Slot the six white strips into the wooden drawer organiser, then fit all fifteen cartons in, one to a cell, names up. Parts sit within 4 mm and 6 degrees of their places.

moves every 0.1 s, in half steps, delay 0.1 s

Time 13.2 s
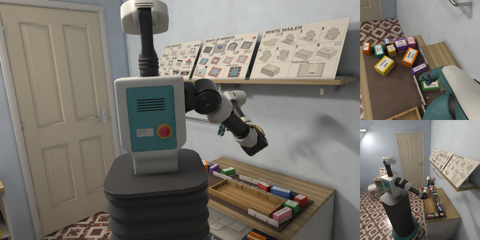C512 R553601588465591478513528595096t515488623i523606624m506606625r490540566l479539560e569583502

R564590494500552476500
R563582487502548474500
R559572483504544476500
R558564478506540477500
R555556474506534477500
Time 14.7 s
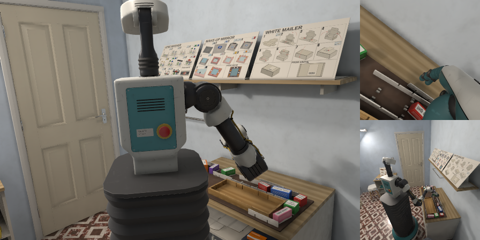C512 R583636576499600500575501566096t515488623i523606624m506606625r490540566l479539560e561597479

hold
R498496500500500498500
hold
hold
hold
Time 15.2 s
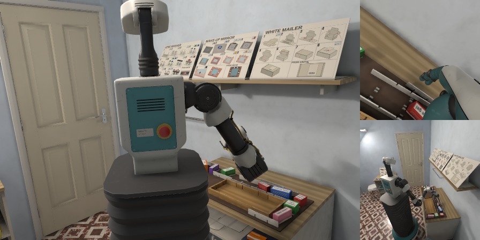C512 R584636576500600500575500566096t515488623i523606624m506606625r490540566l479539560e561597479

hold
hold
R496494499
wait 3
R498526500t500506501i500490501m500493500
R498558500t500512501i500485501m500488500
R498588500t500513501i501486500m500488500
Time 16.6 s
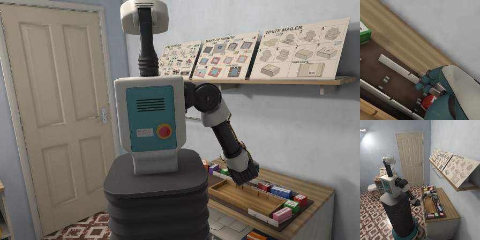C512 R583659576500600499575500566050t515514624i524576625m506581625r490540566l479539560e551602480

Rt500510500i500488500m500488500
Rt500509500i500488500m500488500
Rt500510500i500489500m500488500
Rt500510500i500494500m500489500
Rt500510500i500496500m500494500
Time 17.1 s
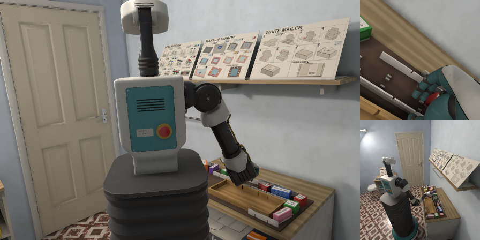C512 R583659576500600500576500565020t515527625i524560626m506564626r490540566l479539560e551602480

Rt500504500i500499500m500496500
Rt500500499i500499500
Rt500504499i499497499m500497499r500501499l500500499
Rt500502500i500500499m500500499r500501500
Ri500501500
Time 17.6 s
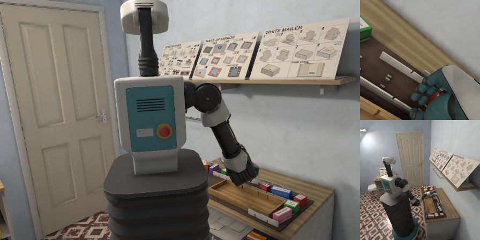C512 R583659576500600500576500565007t515535624i523557625m506557625r490540566l479539560e551602480

hold
hold
Rm500500501
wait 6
R500512498
R501528496
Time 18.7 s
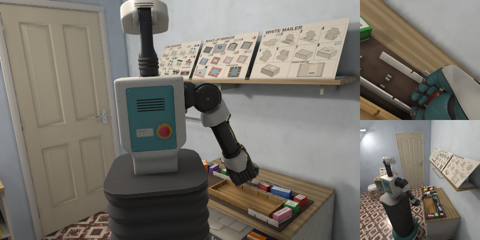C512 R583660576500600500576500565008t515535624i524559625m506558626r490541566l479539559e551602480

R499538496
R498534498
R498522498
hold
R498500500
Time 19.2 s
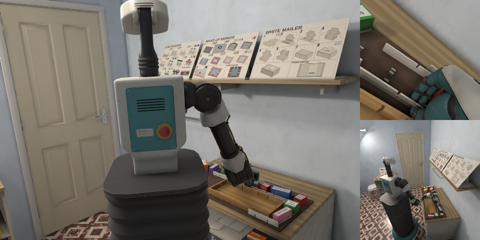C512 R584667575500600500576500565008t515535624i524559625m506558626r490541566l479539559e549603481

Rt500505500i500495500m500494500
hold
Rt500505500i500494500m500494500
Rt500502500i500496500m500499499
Rt500505498i499498499m500497498r500500499
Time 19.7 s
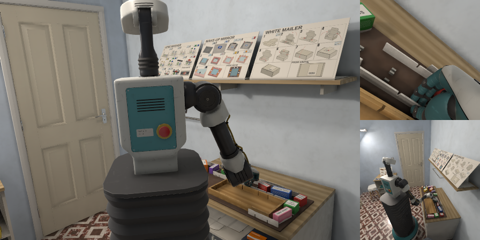C512 R583667575500600500576500565001t515538625i524554626m506554626r490541566l479539559e549603481

Rt501509496i499497498m500496497r500500497l501500498
hold
Rt501509497i499496498m500495498r500500497l501500497
Ri499496499r500500497
Rl501500497
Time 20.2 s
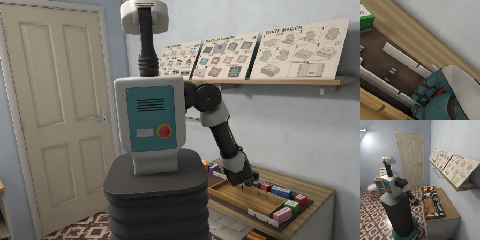C512 R583667575500600500576500565000t515539624i524553625m507553625r490540562l479539556e549603481

Rm499495498r500500497
hold
R498480500r500501497l500501498
R498454500
R498428500500494498500
R496420497498484500500r500501498l500501499
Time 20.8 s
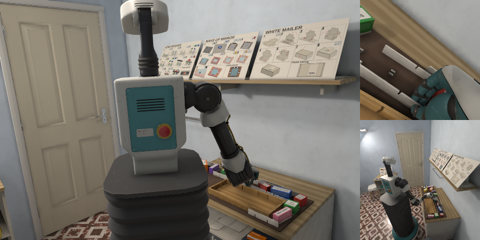C512 R583662575500600501576500565000t515539624i524553625m506553626r490541558l479540553e551603479

R496430499498472500500
R494454499498464500500
R494478499500458500500
R492490497500456500500
R492494497500456500500
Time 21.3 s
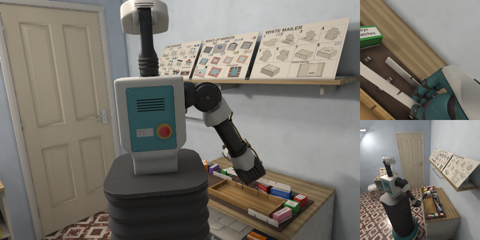C512 R583651575500600500554500584000t515539624i524553625m506553626r490542557l479541552e561598474

R493496495500456500500
R493496495500456500500
R495498493500456500500
R493498491500456500500
R494498489500456500500
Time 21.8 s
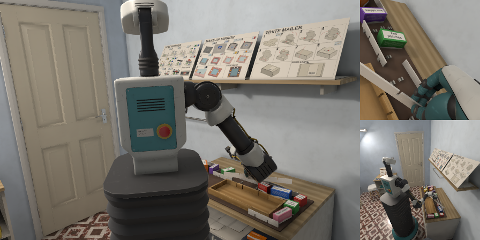C512 R582651574501600500524500597000t515539624i524553625m506553626r490542557l479541552e569593470

R494496489500456500500
R494496489500458500500
R494496489500458500500
R494496487500456500500
R494496485500456500500
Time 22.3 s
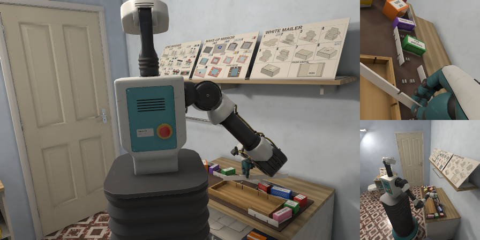C512 R580651571501600500489500599000t515539624i524553625m506553626r490542557l479541552e577586469

R494496485500456500500
R494496483500456500500
R494498483500456500500
R495498481500456500500
R494496483500456500500
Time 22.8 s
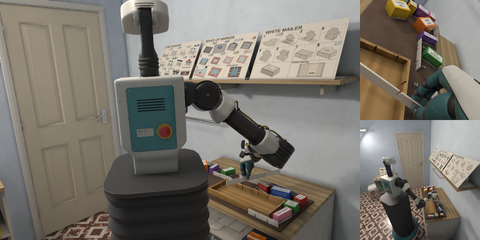C512 R580651567501600501455500589000t515539624i524553625m506553626r490542557l479541552e583580470

R495496481500456500500
R493496481500456500500
R493498477500456500500
R493496479500456498500
R495496477500456498500
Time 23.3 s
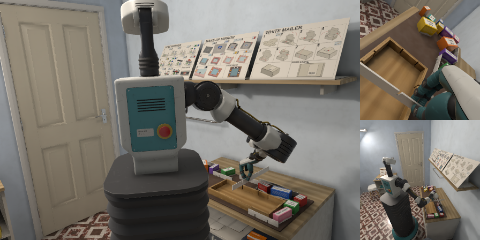C512 R579651563501600502426499568000t515539624i524553625m506553626r490542557l479541552e585577473

R495496477500456500500
R496496475500456500500
R494496475500456500500
R494498475500456500500
R494498475500456500500
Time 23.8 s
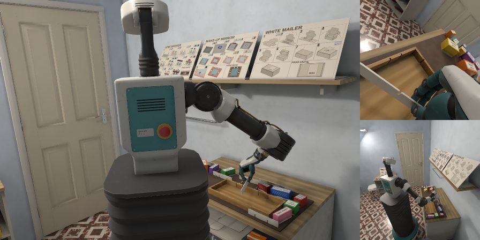C512 R578651557501600503407500538000t515539624i524553625m506553626r490542557l479541552e584577477

R494498473498456500500
R494496473498458498500
R494496471500458500500
R494496471500456500500
R496496471500456500500
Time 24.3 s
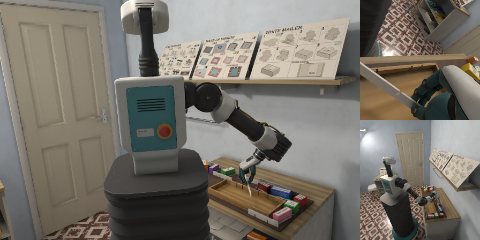C512 R577651551500600503400500503000t515539624i524553625m506553626r490542557l479541552e582579479

R494496471500456500500
R495496469500458500500
R495498469500456500500
R495498467498456498500
R493498469500456500500
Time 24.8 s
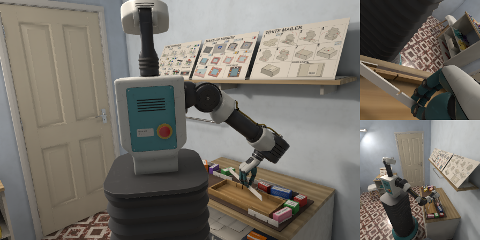C512 R576651543498600503407500464000t515539624i524553625m506553626r490542557l479541552e580581480

R495498469500458500500
R495502469500460500500
R494512471498464500500
R495522477498472500500
R496524483500480500500
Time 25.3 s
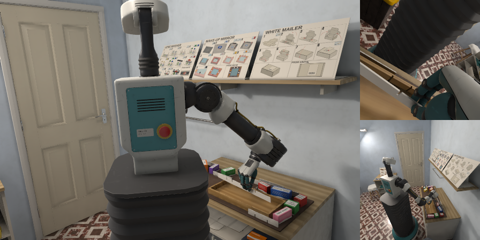C512 R575653537497600503421500439000t515539624i524553625m506553626r490542557l479541552e577585479

R497514493
hold
hold
hold
R498496498
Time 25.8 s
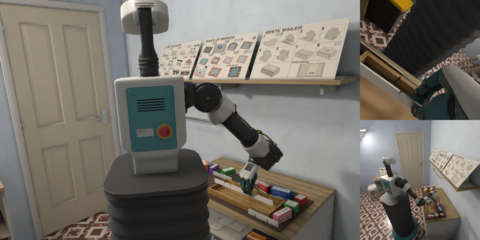C512 R575656536497600503425500434000t515539624i524553625m506553626r490542557l479541552e575587479

R500498498497500504500
R503500496497498510500
R505504495496498514500
R505504495496498512500
R503506496497498508500
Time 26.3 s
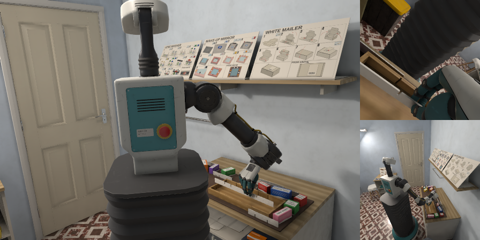C512 R575657535490600500426493433000t515539624i524553625m506553626r490542557l479541552e574587482

R498506498
R498506500
R500504502
R501502504
R504502503
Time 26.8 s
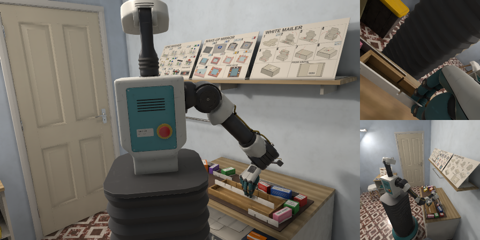C512 R576659535489599500426491433000t515539624i524553625m506553626r490542557l479541552e572588484

R502502498
R503504496
R501506494
R501508496
R499506496
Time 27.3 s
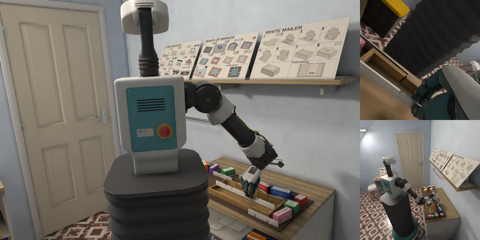C512 R576661535489599500426491433000t515539624i524553625m506553626r490542557l479541552e572588485

R499504496
R497502495
R495502495
R496506497498500498500
R498506500496500497500
